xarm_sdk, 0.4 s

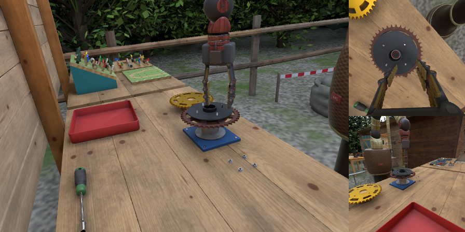R 654 159 160, 0 1 -100, -95 30 1, 60. Base. Camera 711 877 435, 12 -90 -41, -99 -9 -8
arm.set_servo_cartesian([654.3, 159.5, 160.0, 179.7, 0.3, -107.5])
arm.set_gripper_position(388)
base.move(0.0, 0.0, 0.0)

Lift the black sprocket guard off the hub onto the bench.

arm.set_servo_cartesian([682.5, 118.1, 141.3, 180.3, 0.3, -107.9])
base.move(-0.1, 0.2, 0.0)
